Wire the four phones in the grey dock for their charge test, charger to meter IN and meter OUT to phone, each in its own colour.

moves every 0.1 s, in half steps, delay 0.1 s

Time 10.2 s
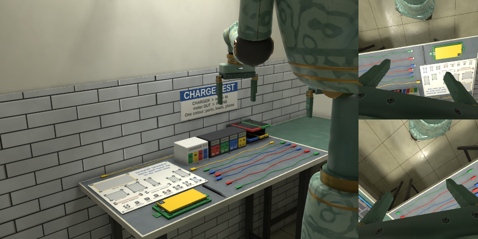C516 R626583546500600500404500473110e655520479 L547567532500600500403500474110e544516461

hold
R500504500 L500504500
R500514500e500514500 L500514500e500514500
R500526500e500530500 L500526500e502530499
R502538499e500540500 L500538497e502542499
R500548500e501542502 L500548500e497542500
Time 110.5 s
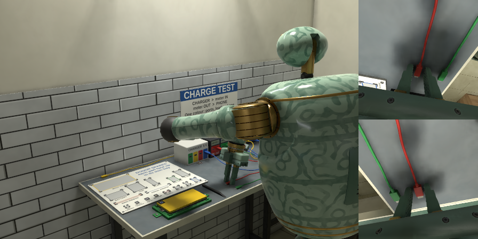C516 R651654644521596517438500579024e702571612 L545655561480597484560499420023e492589539

hold
R500504500498500501475 L500504500500500500477
hold
hold
hold
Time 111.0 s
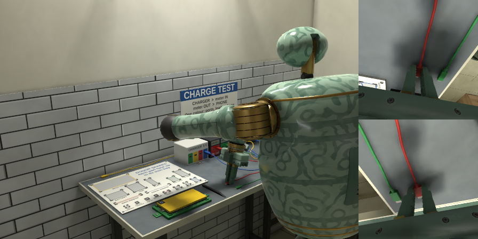C516 R651654644521596516438500579015e702571612 L545655561480597484560499420011e492589540

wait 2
R502488499500498500500 L500488500500502500500
R502472499500496500500 L498472501500506500500
R497448500500484500500 L500452503500518500500
R494434499500472500500 L500440507500530500500
R487428500500466500500 L501440517500536500500
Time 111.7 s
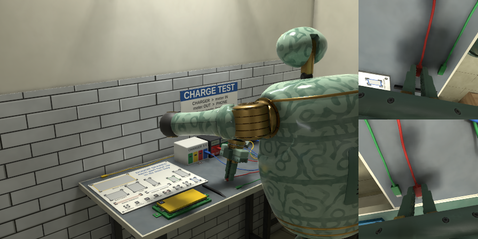C516 R651650644520597517436500577014e704570610 L545651562479597484557499418011e491584541

R478430501500464500500e504476495 L499444531500538500500
R464436502502462499500e489474506 L498454547500538500500
R451446502500462500500e477472515 L498466557500538500500
R440460503500464500500e467474523 L497480562500538500500
R434472505500464500500e458476527 L497488565500538500500
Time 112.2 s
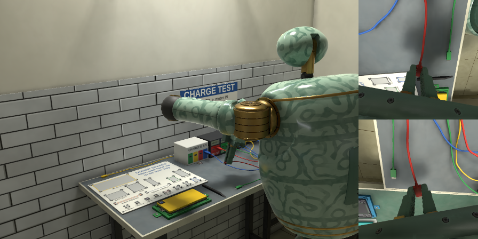C516 R643631644513596523413500549014e704563610 L545636572475597493523499403011e494571545

R428486505500464500500e452486529 L497494565500538500500
R427494503500464500500e449486529 L495496566503538500500
R424498503500462500500e448486527 L497498565503538500500
R424498503498462501500 L497498565500540500500
R425500504500464503500 L498500567500540500500
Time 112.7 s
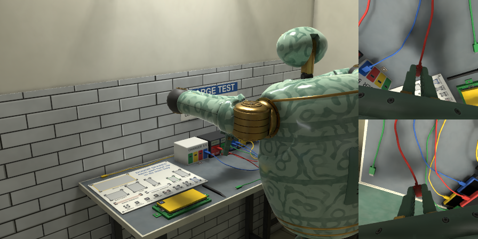C516 R626627646506596526402501520014e691558618 L544635588475597501491499400011e499566550

R425500504501464502500 L497500568503538500500
R427500503500464500500 L497500565503538500500
R425498504500462500500 L497500565502538499500
R425498504501462502500 L495502566500538500500
R425500504501464502500 L497504565500538500500
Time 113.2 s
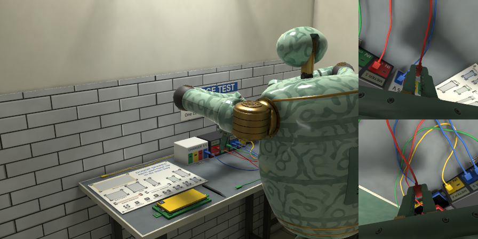C516 R606627647497596526401501485014e675557624 L543635606477597510456499410011e504565554

R427502503501464502500 L496510564502538499500
R428506502500464500500 L493516560502538499500
R430514503500464500500 L492526552503534500500e516530511
R438522502500466503500 L491532537501528502500e510534507
R463524501500476503500 L493526520500518500500e505524504
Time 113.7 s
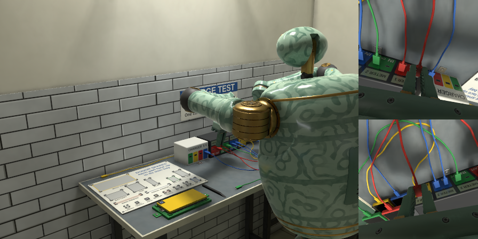C516 R584629649488596523414501450014e660558627 L542639625483597518426499433011e510569558

R487522500500486500500 L496514508
R497512500 L500504500
hold
hold
hold
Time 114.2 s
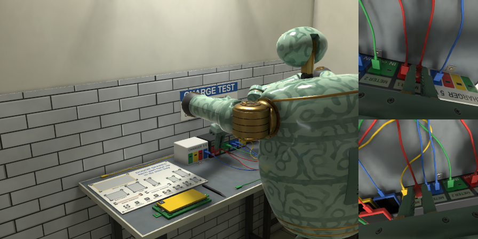C516 R578634650484596521421500439014e656561627 L541643628484597519421499439011e511572558

L498508501
L497516502
L498516504
L498510504
L496504505
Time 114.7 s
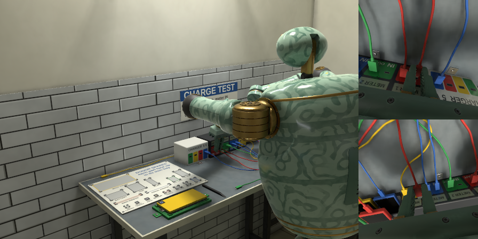C516 R578634650484596521421500439014e656561627 L541646628485597519421499439011e512574559

L495502506
L493500508
L490502510
L487500515
L482500519
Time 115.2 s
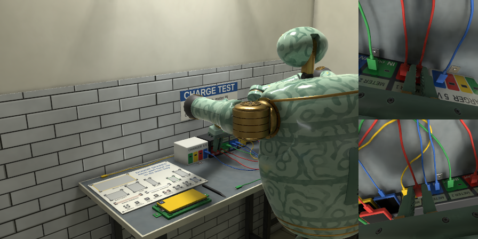C516 R579634649484596521420500439014e656561627 L540646630485597518421499439011e513575559

L482502519504500502500
hold
hold
L495500506
L500500500
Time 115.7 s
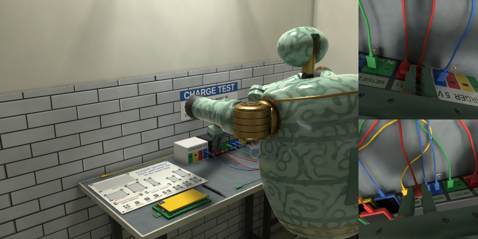C516 R579634649484596521420500439014e656561627 L539646631485597518421499439011e514575560

L502500499
L502498499501500502510
L500498500500500500505
hold
hold
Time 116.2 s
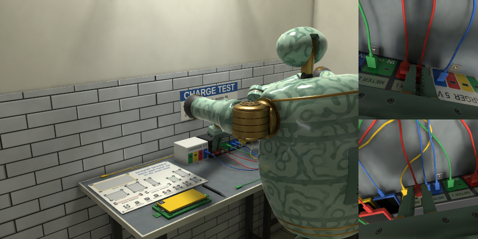C516 R578634650484596521420500439014e656561628 L539646631484597519421499439011e513575559

hold
L500500497
hold
hold
L502498499
L503494498
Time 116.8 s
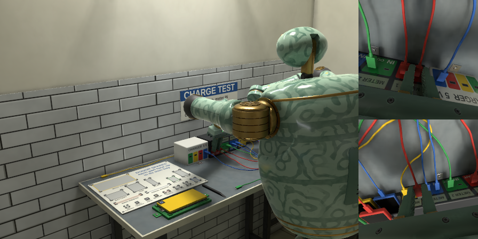C516 R578634650484596521420500439014e656561627 L539646631484597519421499439016e513575559

L505488494
L511472484500492500500
L518458474500484500500
L521458459500474500500
L520466444500466500500
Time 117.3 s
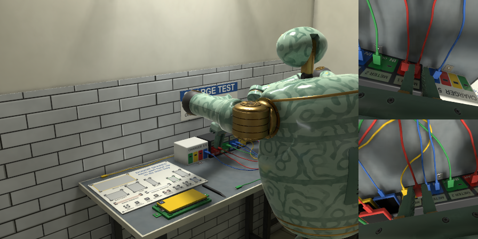C516 R578634650484596521420500439014e656561627 L542640627483597518426499433016e512571559

L516478435500462500500
L515486431500460500503
L514492429500460500500
L513496427498462501500e483500488
L510498427498462501500
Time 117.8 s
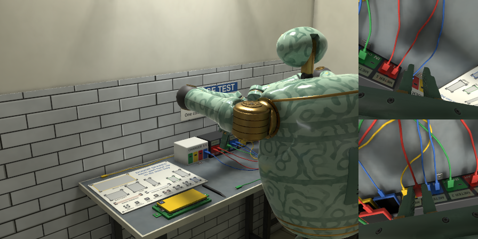C516 R579634650484596521421500439014e656561627 L545635609477597512454500411019e507565555

L511500429500460500500
L511500429500460500500
L513500427498460501500
L510500427498462501500
L510500427498462501500
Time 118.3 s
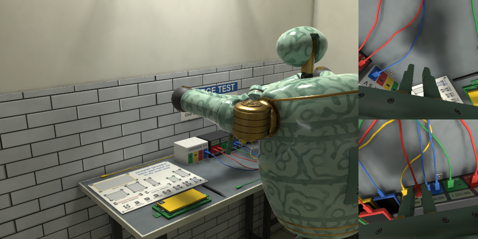C516 R578634650484596521421500439014e656561627 L548635590473596503489500401019e502566552

L511500429500460500500
L511500429500460500503
L513502427497462500500e484526489
L511502429497462500500e487530490
L511502429498460501500e486530488
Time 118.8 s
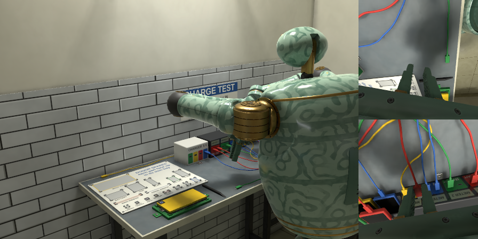C516 R579634650484596521420500439014e656561627 L550635571474596493524499403022e498569549

L511504429498462501500
L511508432498462501500
L509514436498464501500
L507520457500474500500
R499500498 L503522478500484500500
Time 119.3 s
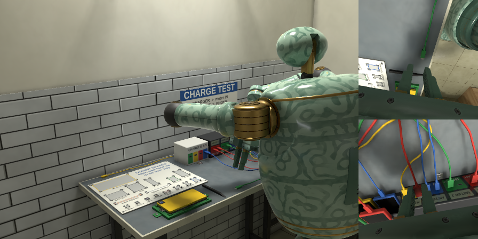C516 R578634650484596521421500439014e656561627 L552637553476596484556500417022e495578546

R490500490 L503514490
R474498479
R449498463
R428500449
R418500439501498502500
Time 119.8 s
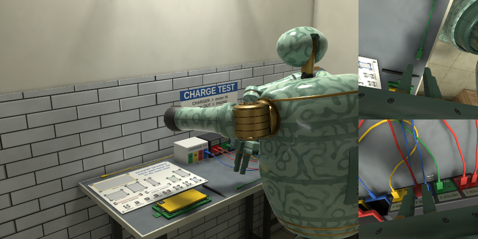C516 R570634644484597521421500439014e650561627 L553640551477596483560500420022e495582545

R414498437
R414498437
R414500437
R414500437
R414502437
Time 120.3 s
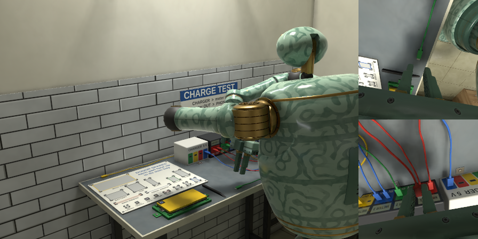C516 R547634628484596521421500439014e628562623 L553640551477596483560500420022e495582545

R417508440
R420518448
R439528466
R462534484
R485526497
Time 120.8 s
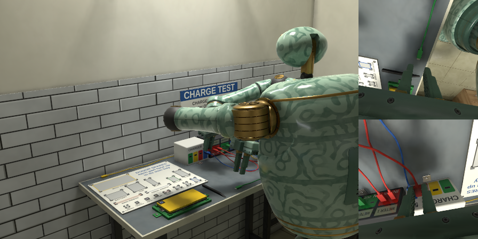C516 R527639616484596521421500439014e606567611 L553640551477596483560500420022e495581545

R497514502
hold
hold
R500498500
hold
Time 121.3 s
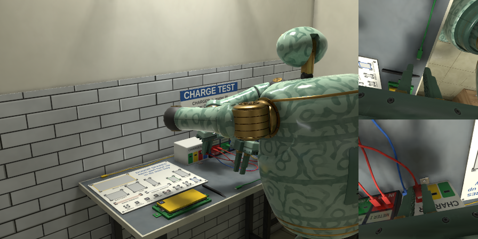C516 R526642616484596521421500439014e604570610 L553640551477596483560500420022e495582545

R500500500
R500506500
R498512501
R497512502
R497510502
R495504504
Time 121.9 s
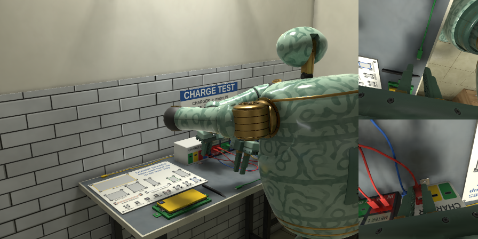C516 R525644616484596521421500439014e604571609 L553640551477596483560500420022e495582545

R495500506
R492498509
R490498513
R486498518
R483498521
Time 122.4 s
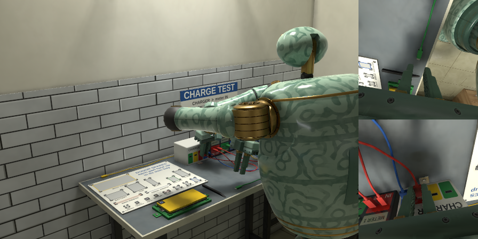C516 R523645618484597521421500439014e602573608 L553640551477596483560500420022e495582545

R486500518
hold
R489500516
hold
hold
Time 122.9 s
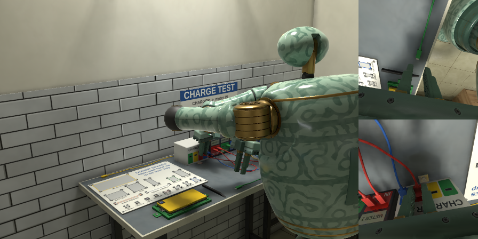C516 R523645619485597519421500439014e600573606 L553639551477596483559500420022e495582545

R495498506
R500498500
R502498499
R500498500501498502510
R500498500501498502505
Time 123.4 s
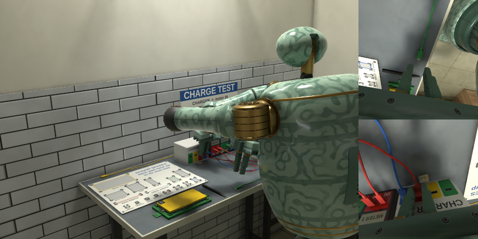C516 R523645619484596521421500439014e601573608 L553640551477596483560500420022e495582545

hold
R502498499
hold
hold
hold
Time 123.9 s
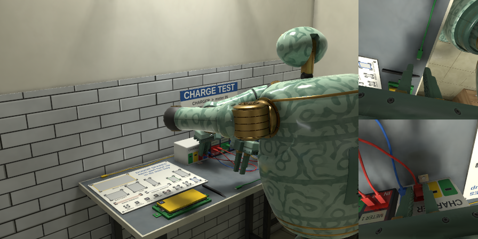C516 R523645619483596521421500438019e602572608 L553640551477596483560500420022e495582545

R500496497
R502488496500502500500
R507470492500504500500
R516452485502508499500
R538438484503520500500e530454523
R563432487501528502500
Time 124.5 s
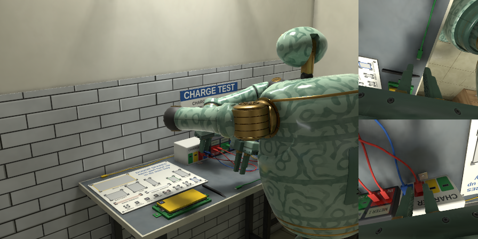C516 R524639617484596522419500441019e603568609 L553640551477596483560500420022e495582545

R586446497501532502500
R603466507503534500500
R609486515503534500500
R611496516503534500503
R612500518503534500500
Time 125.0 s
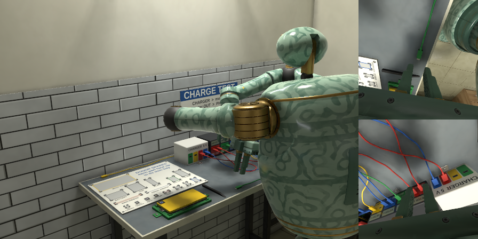C516 R547627617489595529406500466019e621556619 L553640551477596483560500420022e495582545

R610500519503534498500
R613500519503536498500e580494522
R613500519503536498500
R613500519504534499500
R613500519504534499500
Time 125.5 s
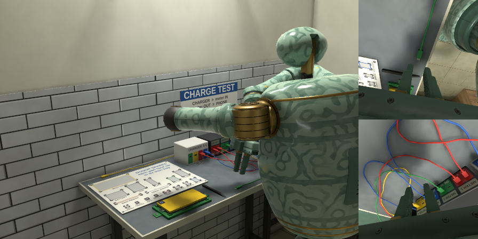C516 R577627622499594534400500497022e642553625 L553640551477596483560500420022e495582545

R613500519503536498500
R612502518503536498500
R610502519503534498500
R613500519503534498500
R615500518503536498500
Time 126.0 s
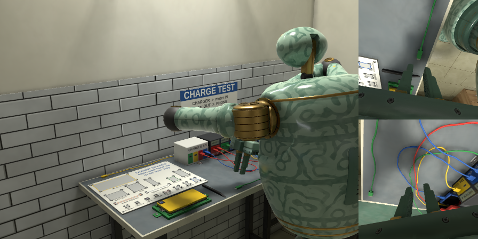C516 R606627626510593536404499528022e666552625 L553640551477596483560500420022e495582545

R615500518503536498500
R613500519502534496500
R612502518504534495503
R612506518504534495500
R609512518502534496500
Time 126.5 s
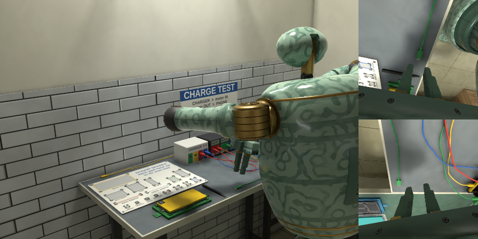C516 R636627631522592533417499557025e693555616 L553640551477596483560500420022e495582545

R599530518502534496500e572554455 Le500498500
R581548514504532495500e552558466
R550548507502522496500
R521538501500512497500
R507520500502506499500
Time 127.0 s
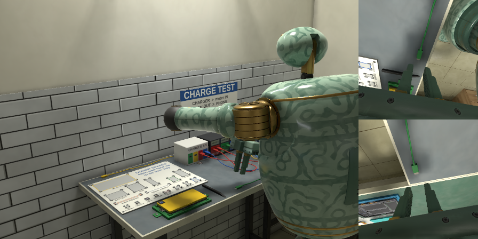C516 R658635634532591527435500576025e709567606 L553640551477596483560500420022e495581545

R502506499
hold
hold
R500514500 L500514500499498498500
R500530500498500501500 L500530500500498497500
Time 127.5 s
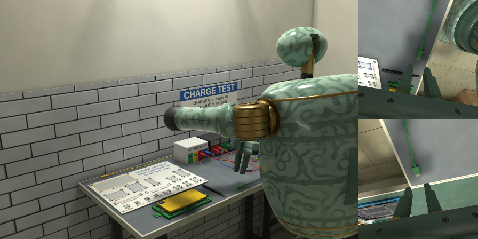C516 R659638634534590527438500578025e708567606 L553640551477596483560500420022e495581545

R500552500497500502500 L500552500502498496500
R499564498 L500564500502496496500
R499556498500500503500 L500556500
R499536498 L500536500e503528490
R502520499 L500518500
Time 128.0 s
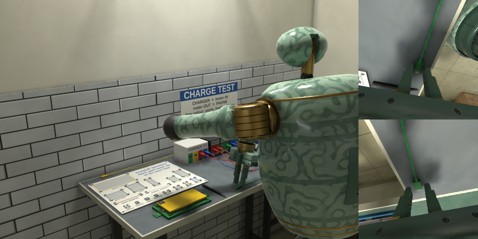C516 R659652634533591526438500579025e705570609 L553653551480596482562498421022e494590542

R502508499 L500508497
L500504500
R500504500
R502504499500500500474 L500504500500500500478
hold
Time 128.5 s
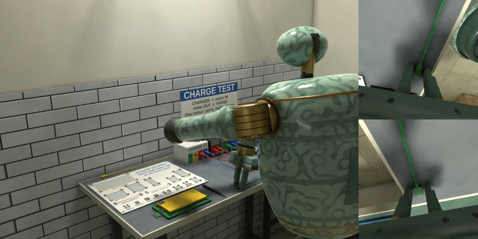C516 R659654634532591526438500578025e705571610 L553655551480597483562499421022e495592542

R498504501
hold
hold
R498504501498500501500
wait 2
R498490501498496501500 L499486498498504501500
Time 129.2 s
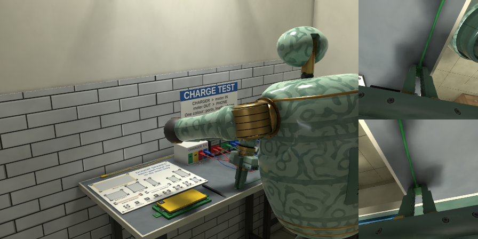C516 R659654634533591525439500579014e705571610 L553655551480597483562499421011e495592542

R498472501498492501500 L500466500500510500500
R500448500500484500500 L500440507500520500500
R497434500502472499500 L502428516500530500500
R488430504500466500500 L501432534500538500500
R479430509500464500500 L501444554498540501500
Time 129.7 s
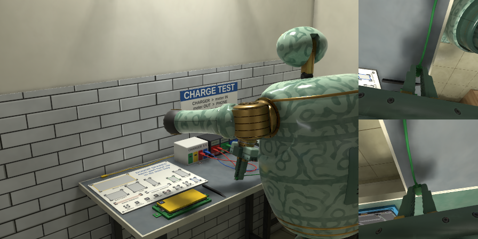C516 R658644634529591529429500570014e709569605 L553644553478597486550499413011e495583545

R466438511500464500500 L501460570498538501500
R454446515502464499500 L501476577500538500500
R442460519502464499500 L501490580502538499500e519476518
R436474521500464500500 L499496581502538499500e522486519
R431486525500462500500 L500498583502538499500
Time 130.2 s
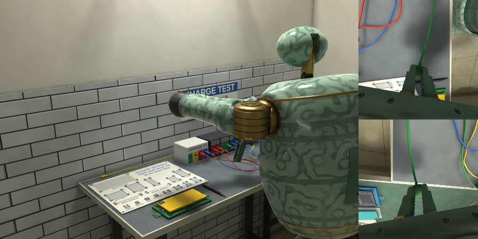C516 R648629638518591537409500542014e708565606 L553635572475597494516498401012e500570551

R430494523500462500500 L501500584502538499500
R430498523498462501500 L502500582503538500500
R430500523500464503500 L502500582503540500500
R430500523501464502500 L500500583503540500500
R430500523501462502500 L500500583500538500500
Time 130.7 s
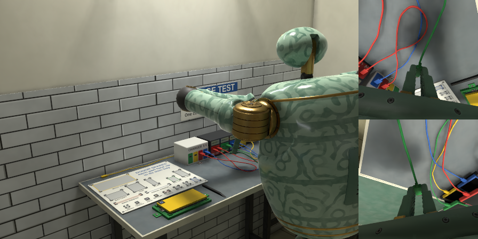C516 R629627645504591541400501509014e697561614 L554635594475597503480498402011e507566556

R428500525500462500500 L502500582500538500500
R430500523500464500500 L502500582502538499500
R430498523501464502500 L500500583503538500500
R430500523500462503500 L500504583503540500500
R430502523498462501500 L499510581502540499500e536524518
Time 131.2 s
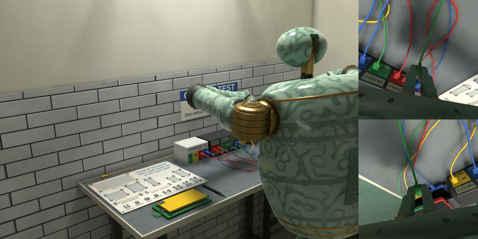C516 R612627651492591540402501478014e685560621 L555635615477597511450498414011e517565561

R431506525500464500500 L497516578502538499500e538532516
R436516521501466502500 L494528565503534500500
R443522518501466502500 L492536549503528500500
R466526511501474502500 L493530528500516500500
R486524505501486502500e490506503 L497516510500506500500
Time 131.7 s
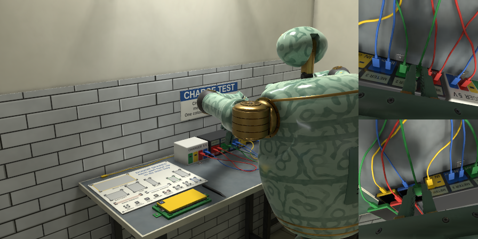C516 R592631659477591534417500444014e673562625 L554641636483597519422499437011e526572565

R500514500500494500500e496500501 L500506500
hold
hold
hold
L498508501
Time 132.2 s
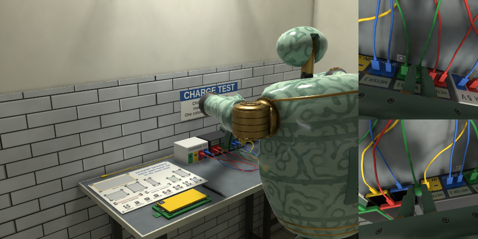C516 R591634659475591532421501438014e672562626 L554643637484597519420499440011e528574565

L498516504
L498518504
L496512505
R499498498 L495506506
L495500506
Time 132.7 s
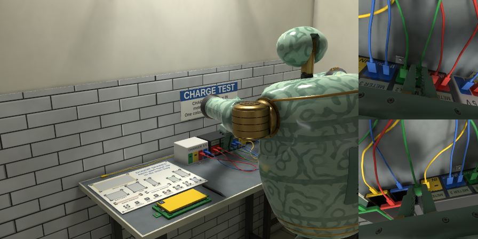C516 R591634659475591532421500438014e672562626 L553646638484597519420499439011e529576565

L493498508
L490500510
L484500515
L480500520
L481500522
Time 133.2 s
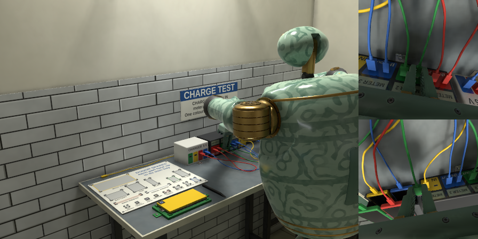C516 R591634659475591533421501438014e672562626 L552646640485597517420498439011e531577566

hold
hold
L493500508
L498500501
L500500500
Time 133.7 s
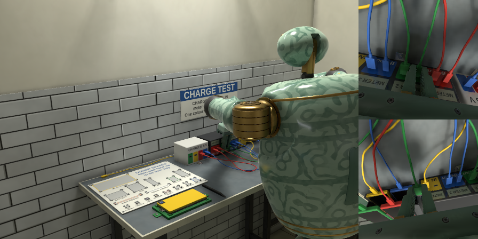C516 R591634659475591533421500438014e672562626 L551646640485597518420498439011e532577566

L500500500503500500510
L500500500503500500505
hold
hold
hold
